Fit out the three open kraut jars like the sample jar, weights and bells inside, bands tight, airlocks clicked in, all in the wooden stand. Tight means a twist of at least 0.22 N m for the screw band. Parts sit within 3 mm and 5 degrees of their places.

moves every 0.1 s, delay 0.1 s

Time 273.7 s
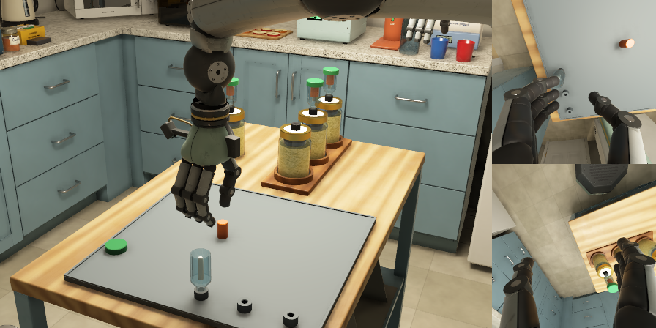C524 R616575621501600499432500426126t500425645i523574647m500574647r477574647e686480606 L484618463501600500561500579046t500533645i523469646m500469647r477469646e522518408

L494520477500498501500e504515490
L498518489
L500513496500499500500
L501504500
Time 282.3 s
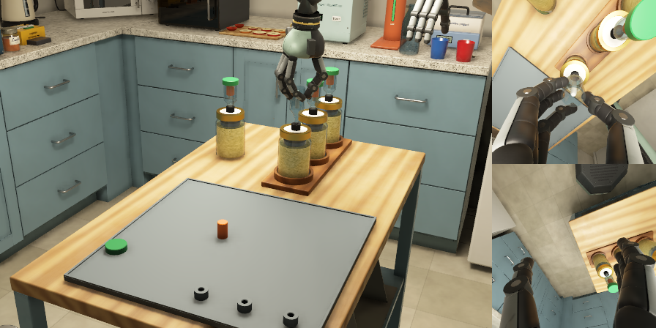C524 R616575621500600499432500426126t500425645i523574647m500574647r477574647e687480606 L530602572496600503598503522026t500521644i523483647m500478646r477500643e535503499

L500507498
L501505498
L501505498
L500507498
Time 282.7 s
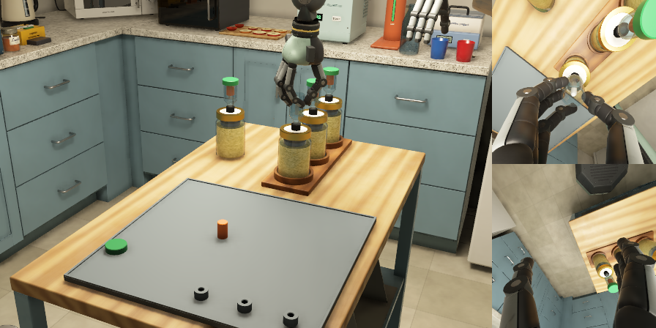C524 R616575621501600499432500426126t500425645i523574647m500574647r477574647e687480606 L530605572496600503598503522026t500522644i523483647m500478646r477500643e534505499

L500510498t500485495i500514495m500511497r500501500
L500512498t500483494i500515494m500512496r500502499
Lt500481493i500516494m500513496r500503498
Lt500479491i500514495m500512497
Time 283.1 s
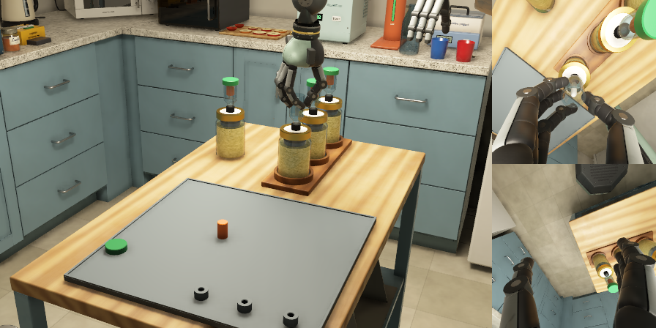C524 R617574621500600500432500426126t500425645i523574647m500574647r477574647e686480606 L530606572496600504598503522025t500521644i523483646m500478646r477500643e534506500

L500510498499500500500i500514496
Lt500480492r500501500
L500509497
L500505497
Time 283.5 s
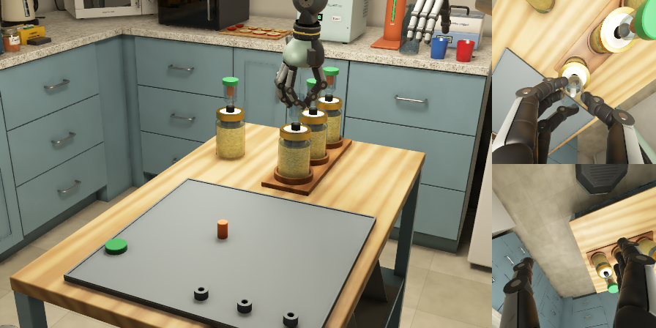C524 R617575621500600499432500426126t500425645i523574647m500574647r477574647e686480606 L530606572495600504597504522025t500520643i523482646m500477646r477503641e534506500

L500500498
L500498498
L500498498
hold
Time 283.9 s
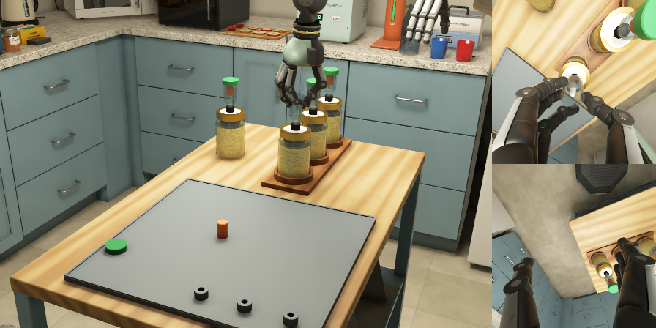C524 R616575621501600499432500426126t500425645i523574647m500574647r477574647e686480606 L530606572495600503598504522025t500520643i523482647m500477646r477503641e534506500

L501498498
Lt500486495i500513496m500511498r500497502
Lt500488496i500512496m500510498
Lt500487495i500508497r500497502
Lt500495500i500499501m500502500r500486506
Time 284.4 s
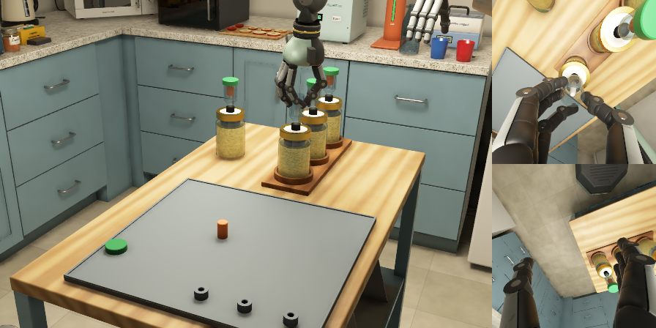C524 R616575621500600499432500426126t500425645i523574647m500574647r477574647e687480606 L530605572496600503598504522026t500520644i523482647m500477647r477501643e534506500

L500499498t500517506i500473505m500483504r500450509
Lt500541505i500441498m500461503r500427501
Lt500550500i500425482m500455499r500419483
Lt500541495m500470496r500446481
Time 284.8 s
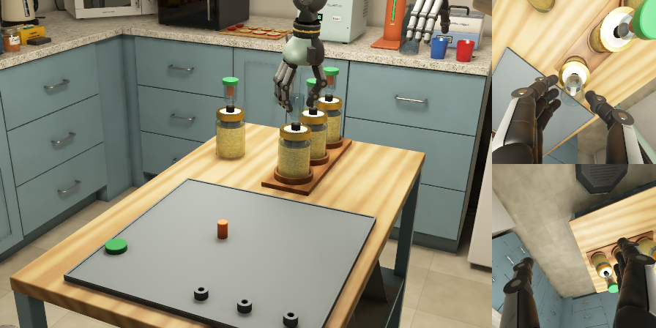C524 R616575621500600499432500426126t500425645i523574647m500574647r477574647e687480606 L530605572496600503598504522057t500534649i523455653m500460651r477457653e534506500

Lt500522495i500472483m500483495r500473486
Lt500511497i500488491m500492498r500487491
Lr500492493
Lt500504499
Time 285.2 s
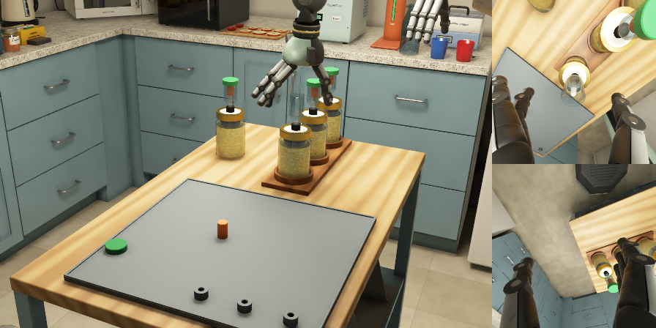C524 R616575621501600499432500426126t500425645i523574647m500574647r477574647e687480606 L530605572496600503598503522126t500572646i523400632m500427647r477403634e534506500

L500498498t500500499m500502500
L500494498t500495500m500506500
L500488498t500492500m500508500
L500482498t500490499m500509499
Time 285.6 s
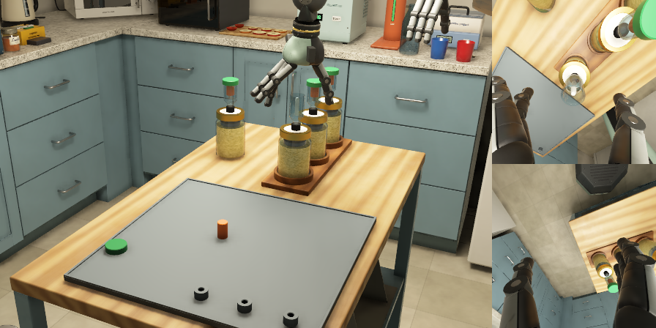C524 R616575621501600499432500426126t500425645i523574647m500574647r477574647e687480606 L530604572496600503598503522126t500573645i523399631m500429647r477398629e534505499

L500480497t500490499m500510499
L496483491500499500500t500492499m500510499
L491489483500498499500t500493500m500510500
L485494475500497499500t500494500m500510500
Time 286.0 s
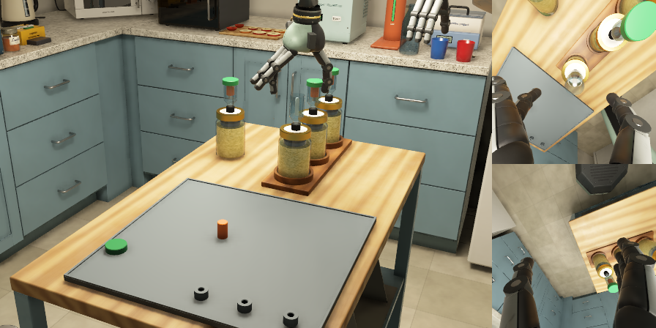C524 R616575621500600499432500426126t500425645i523574647m500574647r477574647e687480606 L529597571496600503597504522102t500561645i523399631m500442646r477398629e534501497

L481495468500497500500t500494500m500511500
L477497462499496500500t500493500m500512500
L476499459499496499500t500492499m500512500
L475499458500496499500t500491500m500512501
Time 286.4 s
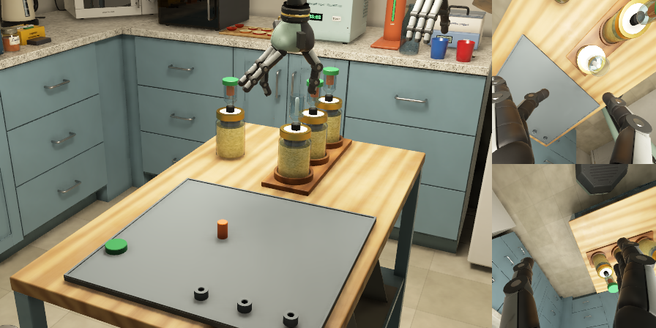C524 R616575621501600499432500426126t500425645i523574647m500574647r477574647e687480606 L521595559496600502596503527082t500555645i523399631m500455646r477398629e527499486

L474500457500496499500t500491500m500511500
L475502458499496499500t500491500m500511500
L475505458499495499500t500491500m500505500e491501469
L477509460500496500500t500491500m500505500
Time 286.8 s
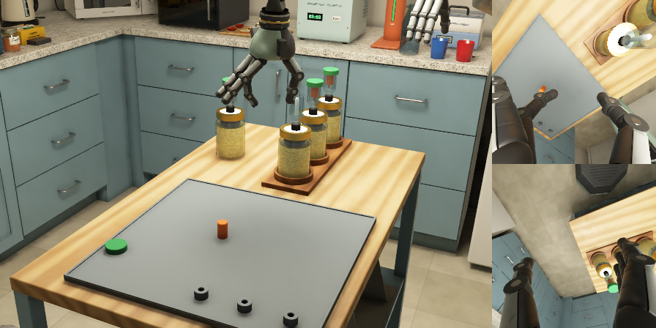C524 R616575621500600499432500426126t500425645i523574647m500574647r477574647e687480606 L510596541497600502594502533059t500545645i523399631m500468647r477398629e521499469

L477513461500496500500t500490500m500505500
L478519462499496499500t500489500m500504500
L479524464499496499500t500492500m500501500
L481528467500496500500t500494499i500499499m500510498r500501501
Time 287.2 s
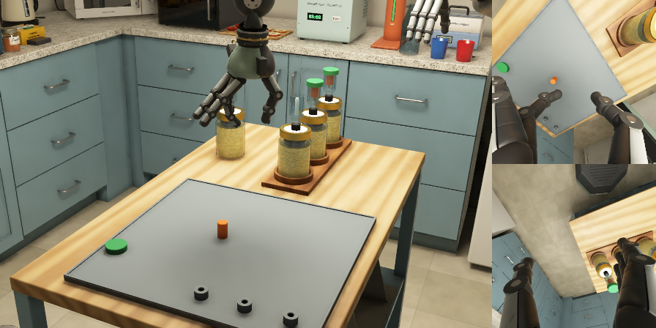C524 R616575621500600499432500426126t500425645i523574647m500574647r477574647e687480606 L500601524498600501592501539043t500535645i523399631m500474647r477398629e517502455

L482531469500495500500t500499500i500498498m500501500r500499500
L485535473499495500500t500497500
L487539477499496500500t500497500m500496501
L490541482500496500500
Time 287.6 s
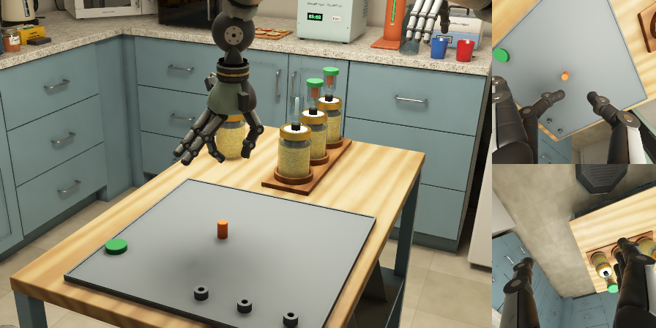C524 R616575621501600499432500426126t500425645i523574647m500574647r477574647e687480606 L492615511499600500589501545035t500530645i523399631m500477646r477397629e515509447

L493541486500496500500t500498500
L496535492500497500500
L499529496500497500500
L501521498
